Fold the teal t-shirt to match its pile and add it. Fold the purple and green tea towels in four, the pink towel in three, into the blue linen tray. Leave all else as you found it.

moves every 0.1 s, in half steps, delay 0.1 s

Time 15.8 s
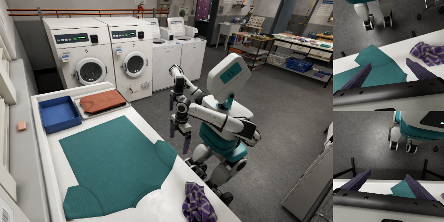C534 R528685504500600500549500413128e524631577 L528682427500600500549500413128e598628404

hold
B500500498
B500500492
B500500484
B500500475
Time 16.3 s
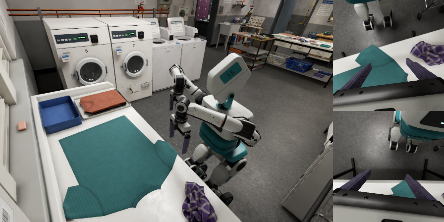C534 R528685505500600500547500412128e524631578 L527682429500600500547500412128e597628404

L500500502 B500500467
R500500502 B500500460
B500500453
L498500502 B500500446
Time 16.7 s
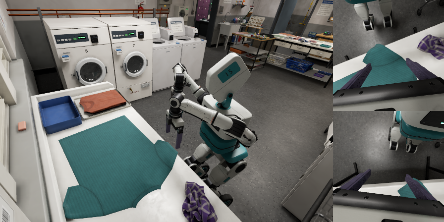C534 R528685513500600500539500408128e532631587 L520682438500600500539500408128e588628407

B500500440
B500500434
B500500430
B500500426
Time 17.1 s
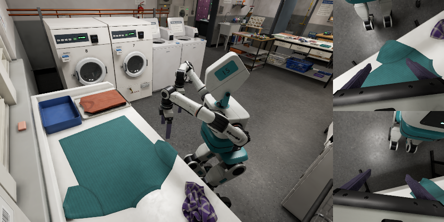C534 R532685532500600500520500402128e548631602 L508682460500600500520500402128e570628415

B500500423
B500500420
B500500418
R502500500 B500500418
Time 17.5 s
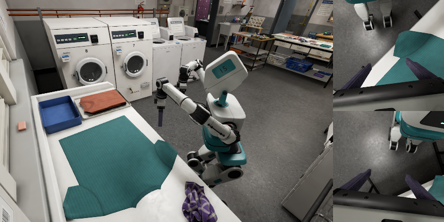C534 R540685553500600499496499400128e572631617 L500682488500600500496500400128e550628429

B500500418
B500500419
B500500420
B500500423
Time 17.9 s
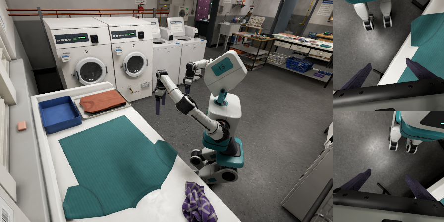C534 R555685571500600500471499404128e601631625 L500682518500600500471500404128e534628449

B500500426
B500500430
B500500435
B500500441
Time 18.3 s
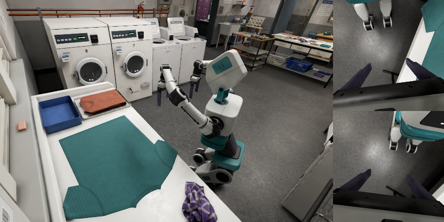C534 R569685583500600500453499412128e629631627 L504682542500600500453500412128e523628471

B500500447
B500500454
R498500500 B500500461
L500500498 B500500468
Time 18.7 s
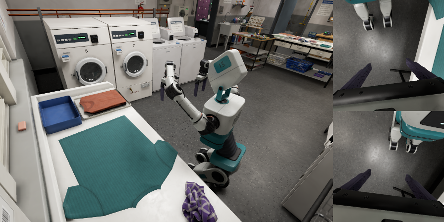C534 R582685591499600500439499421128e648631624 L512682561500600500439500421128e519628487

B500500476
B500500484
L498500498 B500500492
R498500500 B504500498
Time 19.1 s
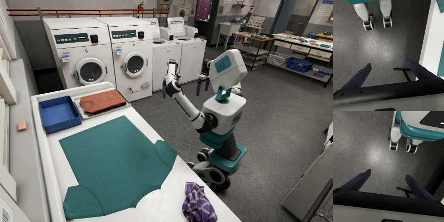C534 R589685593499600500433499426128e657631621 L517682569500600500433500426128e517628495

L498500500 B513500501
B525500501
B536500500
B546500499
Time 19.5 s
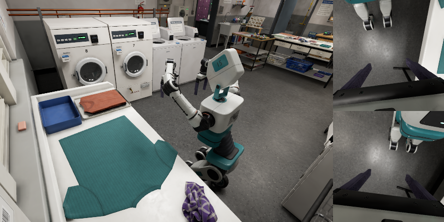C534 R583685598499600500433500426128e653631625 L511681573500600500433500426128e513628498

B554500499
B559500500
B563500500
B565500500
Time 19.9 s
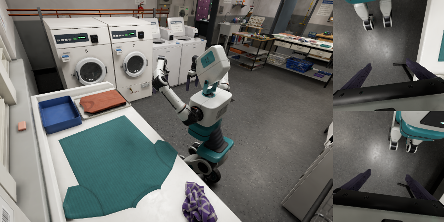C534 R565685614500600500433500426128e637631640 L493682590500600500433500426128e496628513

B565500500
B562500500
B556500499
B549500499
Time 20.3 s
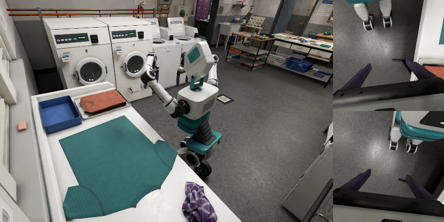C534 R545685633500600500433500426128e616631659 L472682609500600500433500426128e475628532

B541500500
B531500500
B520500500
B509500500
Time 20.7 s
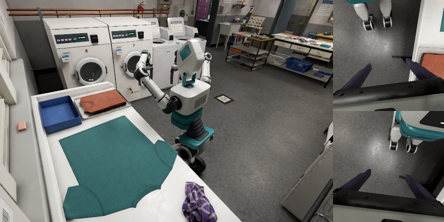C534 R532685644500600500433500426128e602631671 L460682620500600500433500426128e462628545

B501500503
B499500510
B499500518
B500500525
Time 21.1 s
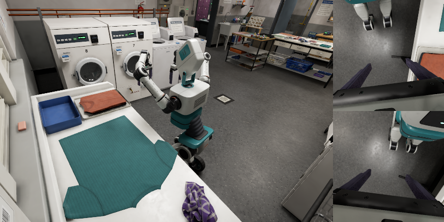C534 R531685644500600500434500425128e599631673 L459682619500600500434500425128e460628545

B501500532
B501500540
R498500500 L498500498 B501500546
B500500552
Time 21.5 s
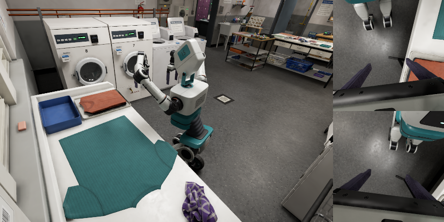C534 R521685640500600500443500418128e588631676 L453682607500600500443500418128e462628535

B500500558
B500500563
B500500568
B500500572
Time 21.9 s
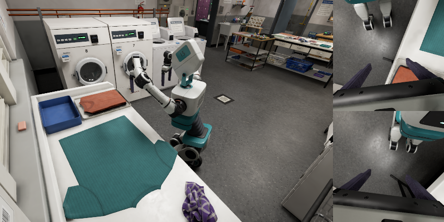C534 R507685631500600500458500409128e567631678 L445682586500600500458500409128e467628518

R500500498 B500500576
B500500579
L500500498 B500500581
B500500582
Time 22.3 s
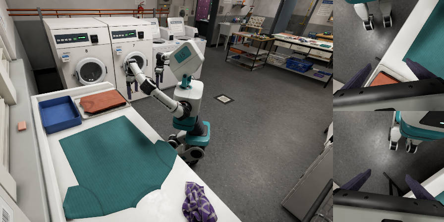C534 R493685618500600500478500403128e539631675 L442682561500600500478500403128e479628497

B500500583
B500500583
B500500583
B500500581
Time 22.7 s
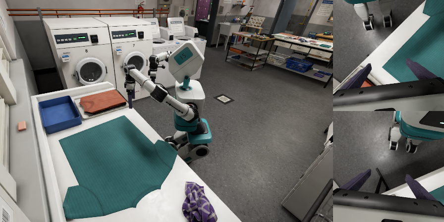C534 R479685595500600500506500400128e511631665 L446682527500600500506500400128e497628477

B500500579
B500500577
B500500574
B500500569
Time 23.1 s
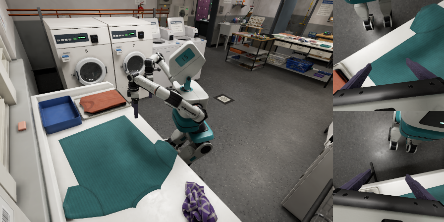C534 R472685574500600500530500404128e486631649 L457682499500600500530500404128e518628463

B500500564
B500500559
B500500554
L498500502 B500500548
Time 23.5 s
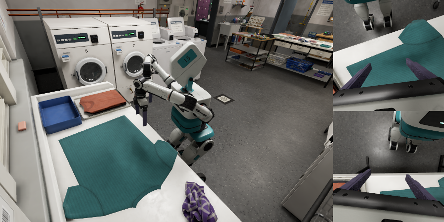C534 R471685556500600500547500412128e469631632 L470682480500600500547500412128e538628456

B500500542
R500500502 B500500535
B500500527
B500500519
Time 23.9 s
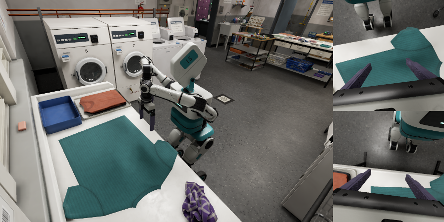C534 R472685545500600500557500418128e460631619 L480682469500600500558500418128e551628454

B500500512
L500500502
hold
R500500502
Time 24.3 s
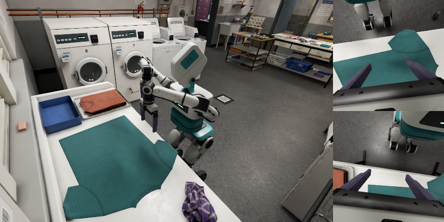C534 R472685542500600500560500420128e458631615 L482682467500600500560500420128e555628453

hold
hold
hold
R492500499500506500497 L505500497500492500497
R482500498500514500490 L511500491500484500490
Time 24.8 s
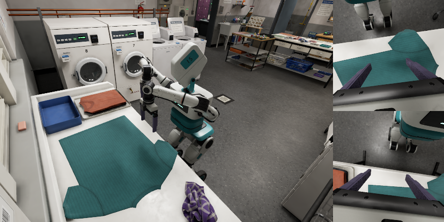C534 R472685543500600500560500420128e458631616 L482682467500600500560500420128e555628453

R472502496500522500500 L518502486500476500500
R464502497500528500484 L524502485500470500494
R462502497500530500500 L527504484500468500500
R462502497500530500493 L527504484500468500494
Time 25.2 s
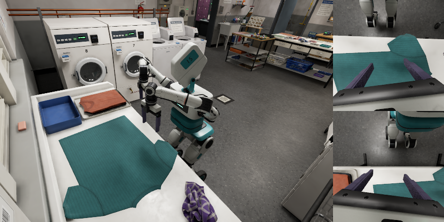C534 R465685542500600500544499410112e458632616 L487682464500600500575500434112e559627451

R462504495500530500500 L527506484500468500500
R464504495500530502494e503496496 L525508483500466500493e527492494
R464506495502530502500e505494497 L524508485500466498500
R464506495500530500494e501498494 L526508485500468498494
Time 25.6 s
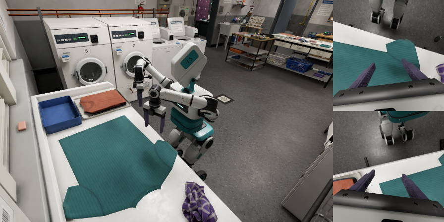C534 R457686541500600500523500403099e457633615 L492684461500600500589500455099e565626449

R464506495500530500500 L526510485500468500500
R464508495500530502493 L526510485500466500493
R467508493500530502500 L526512485500466500500
R467508493500530500494 L526514487500468500494
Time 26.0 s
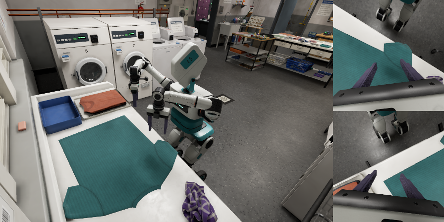C534 R451687540500600500503500400086e457632614 L497685458500600500597500475086e571626447

R466510495500530500500 L526514487500468500500
R468510496500530500493 L526514487502468500493e529496496
R469510494500530502500 L526514487500468500500
R469510494500530502494 L526516487500466500495
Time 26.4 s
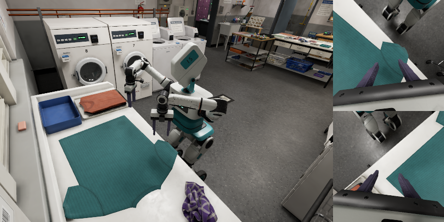C534 R443690539501600500477500403073e456633612 L504689455500600500600500503073e578626446

R469514494500530500500e499498490 L528518488500466498500e524512485
R467516493500530500495 L528518488500468498495e523518479
R469520494500530502500 L526522489500468500500e525518481
R471528494500530502495 L526528489500468500495e527518484
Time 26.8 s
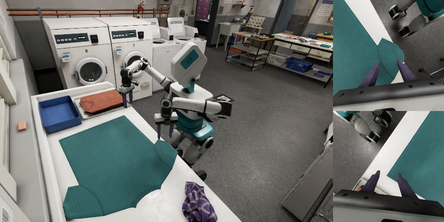C534 R436692537501600500458500409062e456633609 L509692453500600500597500525063e583628443

R471534494500530500500 L528534490500466500500e527520484
R471538494500530500495 L528540490500466500495e525524481
R471542494500530500500 L527542492500468500500e523532477
R473544494500528502500e485520492 L527542492500470500497e521534477
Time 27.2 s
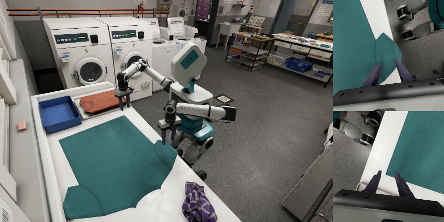C534 R429700536500600500436500423052e454635607 L516701450500600500586500551053e589632439

R477538495500522502500 L521534493500474500500e518524484
R484526496498516500500 L515524496500480500500
R492512499 L508514499
R498504500500502500497
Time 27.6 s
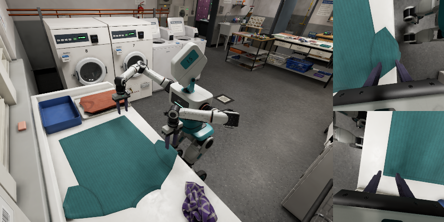C534 R425708535501600500425500434052e451638605 L520707449500600500575500566050e594637435

R500500500500500502497
hold
R500498500500500500500
hold
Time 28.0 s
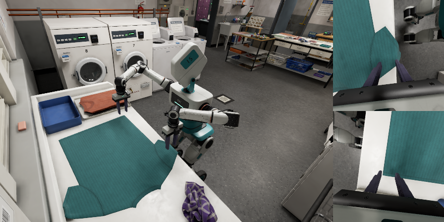C534 R425708535500600500425500434049e451639605 L520708449500600500576500566050e594638435

hold
hold
R498506500 L500506498
R496514497 L499512496
R495522495 L499520496
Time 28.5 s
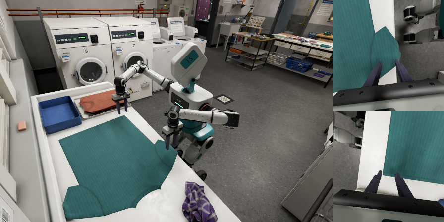C534 R424708535500600500425500434049e451639605 L520708449500600500576500565050e594638435

R495526495 L497526495
R495528495e490518497 L497528495500498500500e493518489
R495528495e486526500 L499528496e494526485
R496522497 L499522496
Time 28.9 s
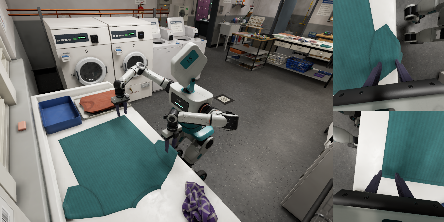C534 R423713534500600500425500434049e450641604 L519713448500600500575500566050e593640434

R498516498 L499514496
R498508498 L498508498
hold
L500500500
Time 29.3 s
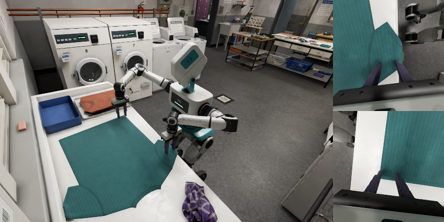C534 R423717533500600500425500434049e448644604 L519717447500600500575500566050e592643432

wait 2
R500502500 L500502500
R500506500 L500504500
R500508500 L500504500
R500508500 L500504500
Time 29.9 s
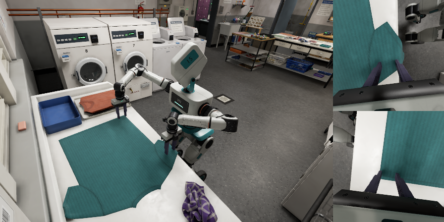C534 R423718533500600500425500434049e448644604 L519717447500600500575500566050e592643432

R500506500 L500506500
R500506500
R500508500
R500508500 L500502500
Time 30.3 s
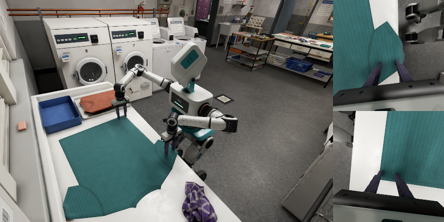C534 R423719533500600500425500434049e448645604 L519718447500600500575500566050e592644432

R500508500 L500504500
R500506500
R500506500 L500504500
R500508500
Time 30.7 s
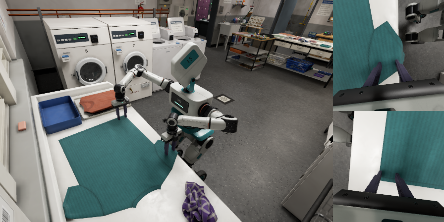C534 R423721533500600500425500434049e447646604 L519719447500600500575500566050e592644432

R500508500 L500502500
R500510502 L500502500
hold
hold
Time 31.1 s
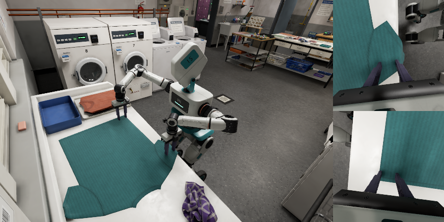C534 R423721533500600500425499434049e447646604 L519719447500600500575500566050e592644432

hold
L498504500
L498510500
R500508500
hold
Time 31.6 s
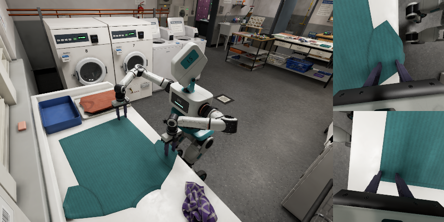C534 R423721533499600499425499434049e447646604 L519721447500600500575500566050e592644432

L500502500
hold
L500504500
hold
hold
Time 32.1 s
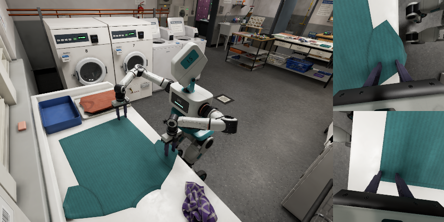C534 R423721533500600500425499434049e447646604 L519721447500600500575500566050e592645431

L500504500
R500506502
L500504500
R500508500500500498494 L500506500500500498492
hold
L500504500
hold
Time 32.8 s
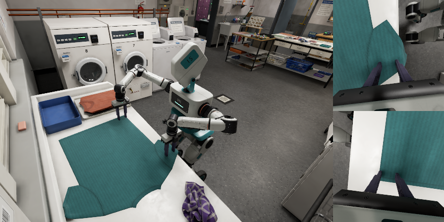C534 R423721533500600499425499434049e447646604 L519721447500600500575500566050e592645431

hold
R502510502
R502510502502500498493 L500506500502500500494
hold
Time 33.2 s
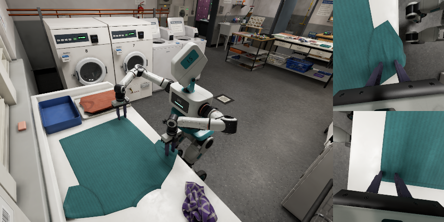C534 R423721533500600499425499434036e447646604 L519721447500600500575500566036e592645431

L500504500
hold
R500510502502500498494 L500504500500500500494
hold
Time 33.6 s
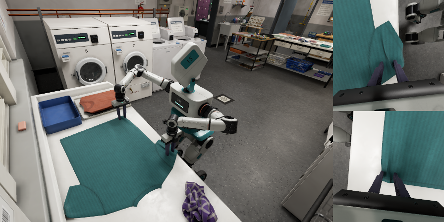C534 R423721533500600499425499434031e447646604 L519721447500600500575500566030e592645431

L500506500
hold
R502510502500500498493 L500504500500500498493
hold
hold
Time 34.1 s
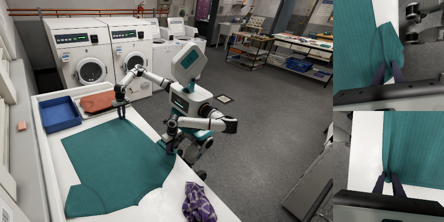C534 R423721533500600499425499434024e447646604 L519721447500600500575500566024e592645431

L500506500
R502508502502500498494 L500506500500500500494
hold
R502510502
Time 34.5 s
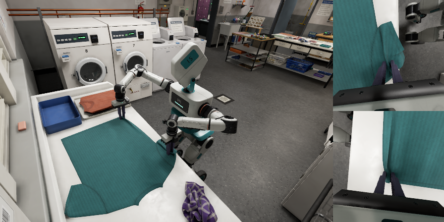C534 R423721533500600499425499434018e447646604 L519721447500600500575500566018e592645431

hold
R502510502502500498493 L500504500500500498493
hold
L500506500
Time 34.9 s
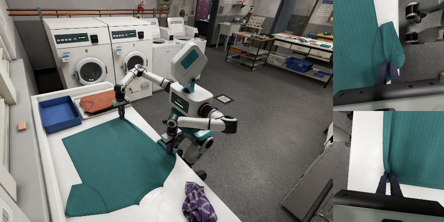C534 R423721533500600499425499434012e447646604 L519721447500600500575500566011e592645431

hold
R502508502502500498496 L500506500500500500496
hold
R500510502 L500506500500500500503
hold
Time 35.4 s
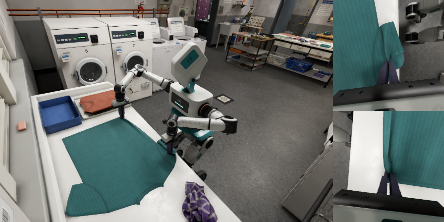C534 R423721533500600500425500434007e447646604 L519721447500600500575500566005e592645431

L500506500500500500495
hold
hold
hold
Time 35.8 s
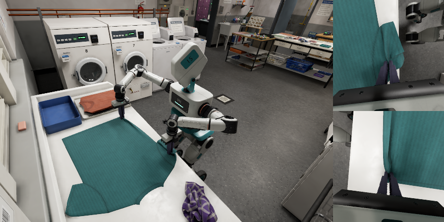C534 R423721533500600500425500434007e447646603 L519721447500600500575500566007e592645431

hold
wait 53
R503502505 L502496500
R505496507 L504486503
R509486509500502500500 L505474507500502498500
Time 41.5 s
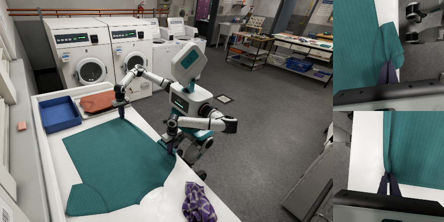C534 R423721533500600500425500434007e447646604 L519721447500600500575500566003e592645431

R511478510500502500495 L509468509
R514482512500502500500 L513470510500502500500
R516490514 L515476510
R518490517502502500500 L514478512502502500500
